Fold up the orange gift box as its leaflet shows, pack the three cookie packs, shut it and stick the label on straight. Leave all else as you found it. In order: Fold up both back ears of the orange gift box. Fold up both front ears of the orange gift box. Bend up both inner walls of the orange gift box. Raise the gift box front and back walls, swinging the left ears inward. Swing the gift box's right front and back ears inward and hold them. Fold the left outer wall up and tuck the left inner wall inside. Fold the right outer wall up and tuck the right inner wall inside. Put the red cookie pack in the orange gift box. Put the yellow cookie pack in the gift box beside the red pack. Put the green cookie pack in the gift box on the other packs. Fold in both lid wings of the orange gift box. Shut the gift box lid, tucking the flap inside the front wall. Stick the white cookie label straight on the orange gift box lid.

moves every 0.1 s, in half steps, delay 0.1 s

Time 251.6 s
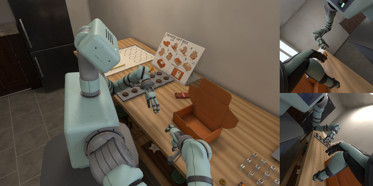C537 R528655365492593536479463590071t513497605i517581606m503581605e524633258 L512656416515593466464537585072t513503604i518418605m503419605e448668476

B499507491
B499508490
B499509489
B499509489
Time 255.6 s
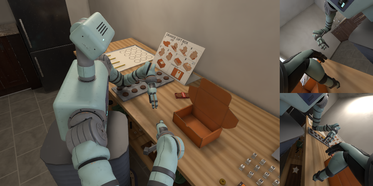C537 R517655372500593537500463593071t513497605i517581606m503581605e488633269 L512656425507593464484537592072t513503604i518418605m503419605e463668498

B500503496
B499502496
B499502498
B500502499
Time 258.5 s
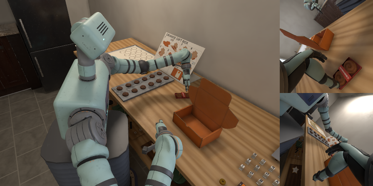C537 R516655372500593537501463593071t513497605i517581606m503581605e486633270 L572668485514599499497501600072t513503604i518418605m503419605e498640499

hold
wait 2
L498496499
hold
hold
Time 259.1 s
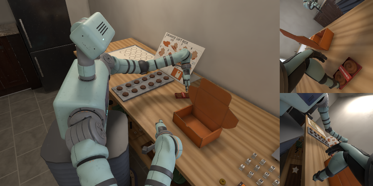C537 R516655372500593537501463593071t513497605i517581606m503581605e486633270 L572668485514599500497500600072t513503604i518418605m503419605e498640499

L496534502
L496568502
L495568503
L496552502
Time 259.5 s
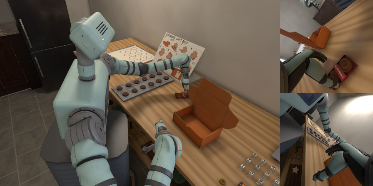C537 R516655372500593537501463593071t513497605i517581606m503581605e486633270 L572678485514599500497501600072t513503604i518418605m503419605e498643497

L496540499
L496532499
L497518500
hold
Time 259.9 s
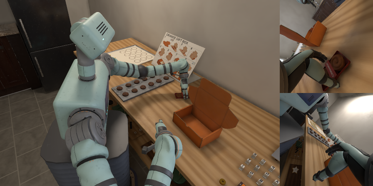C537 R516655372500593537501463593071t513497605i517581606m503581605e486633270 L571687485514599500497500600072t513503604i518418605m503419605e497647495

hold
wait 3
L497494500
hold
hold
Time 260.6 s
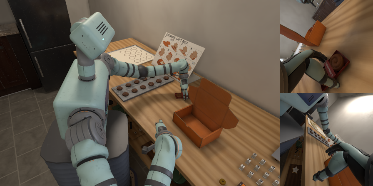C537 R516655372500593537501463593071t513497605i517581606m503581605e486633270 L572687485514599500497500600072t513503604i518418605m503419605e497647495

hold
Lt500495500i500506500m500506500
Lt500489500i500512500m500512500
Lt500488500i500513500m500513500
Lt500489500i500506500m500507500
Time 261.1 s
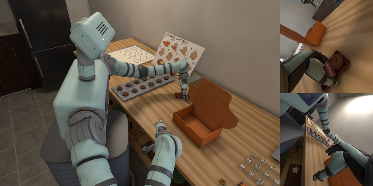C537 R516655372500593537501463593071t513497605i517581606m503581605e486633270 L572687485514599500497500600057t513496605i518426605m503427605e497647495

Lt500496500i500505500m500505500
Lt500498500i500502500m500501500
Lt500494500i500505500m500502500
Lt500489500i500506500m500502500
hold
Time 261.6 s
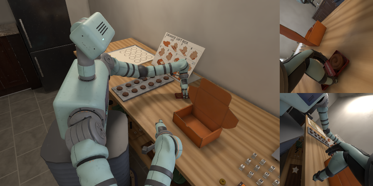C537 R516655372500593537501463593071t513497605i517581606m503581605e486633270 L572687485514599500497500600050t513493605i518431605m503430605e497647495

Lt501488499i500507499m500504499
Lt501489499
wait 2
L496452499
L494408498
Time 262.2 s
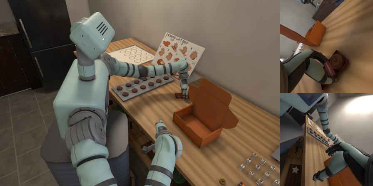C537 R516655372500593537501463593071t513497605i517581606m503581605e486633270 L571686485514599500497500600049t513492605i518431605m503431605e497647495

L482404491500498500500
L468422480500496500500
L443448465500492500500
L423468452499488502500e438530533
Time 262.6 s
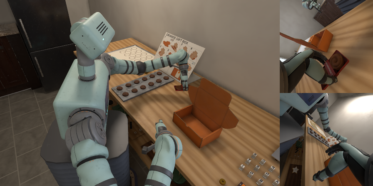C537 R516655372500593537501463593071t513497605i517581606m503581605e486633270 L567668482515599501494500600049t513492605i518431605m503431605e494643501

L411480445499488502500e432534528
L409484441497488500500
L420486434497486500500
L433488427499484502500
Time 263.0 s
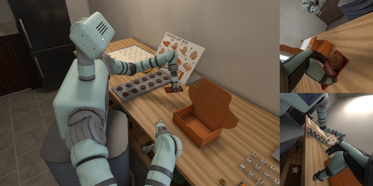C537 R516655372500593537501463593071t513497605i517581606m503581605e486633270 L548663470515599503484499599049t513492605i518431605m503431605e479650509

L452488416498482503500e488518493
L471490405498480503500e512518479
L493490403497478500500e534514470
L512492405498478499500e551510461
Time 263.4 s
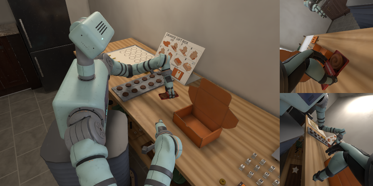C537 R516655372500593537501463593071t513497605i517581606m503581605e486633270 L539662451513599505470499595049t513492605i518431605m503431605e476653508

L535494411498482499500e564506448
L556494419498486499500e570502438
L572496429498488499500e569500429
L581498434498488499500e567498425
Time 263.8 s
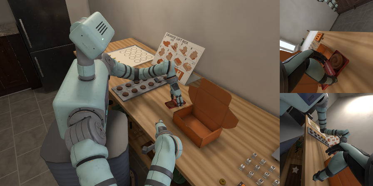C537 R516655372500593537501463593071t513497605i517581606m503581605e486633270 L548661433513599506458500591049t513492605i518431605m503431605e489654498

L583500433498486499500e562492422
L578500437500488497500e554488425
L548498462501494498500e533492452
L514498488
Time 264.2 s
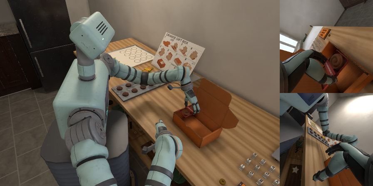C537 R516655372500593537501463593071t513497605i517581606m503581605e486633270 L565661419511599507450500587049t513492605i518431605m503431605e502652481

hold
L498496503
hold
L499498502498498499500
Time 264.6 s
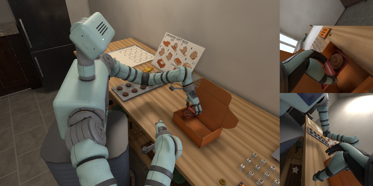C537 R516655372500593537501463593071t513497605i517581606m503581605e486633270 L566661418512599507450499587049t513492605i518431605m503431605e503652479

L504522501
L512562502
L512588502
L505588504
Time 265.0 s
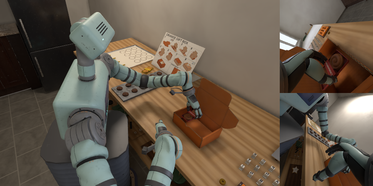C537 R516655372500593537501463593071t513497605i517581606m503581605e486633270 L568671418512599507449500586049t513492605i518431605m503431605e501655478

L500572503
L499550502
L497528500
L496510502
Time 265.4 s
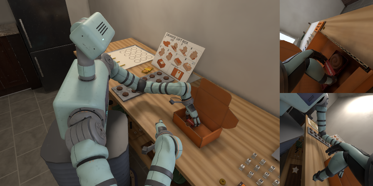C537 R516655372500593537501463593071t513497605i517581606m503581605e486633270 L569685419512599507449500586049t513492605i518431605m503431605e496662476

hold
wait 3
L499498502t500495500i500504500m500502500
Lt501500500i500501500m500501500
L497498500t500501500i500499500m500499500
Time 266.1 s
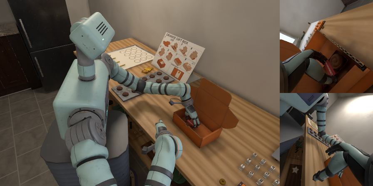C537 R516655372500593537501463593071t513497605i517581606m503581605e486633270 L568686419512599507449500586049t513492605i518431605m503431605e495662476

L497498500t500501500i500498500m500498500
Lt500501500i500497500m500497500
Lt500502500i500497500m500497500
L499494502t500509500i500491500m500491500
L499484502i500490500m500491500
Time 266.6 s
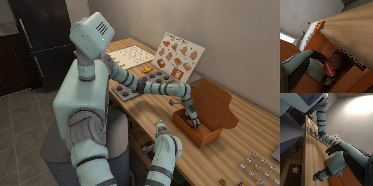C537 R516655372500593537501463593071t513497605i517581606m503581605e486633270 L568686419512599507449500586055t513495605i518428605m503428605e495663476

L497448500t500506500i500493500e516484500
L496412502e528468504
L487400507e528460517
L474408517m500499500e519462528
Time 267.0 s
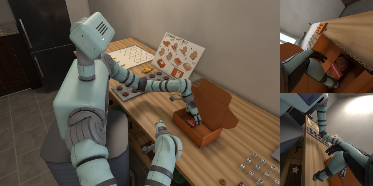C537 R516655372500593537501463593071t513497605i517581606m503581605e486633270 L568676419512599507449500586072t513503605i518419605m503419605e498659477

L456430536
L443454559500498500500
L445476582500496500500
L457492596502494501500e447500567
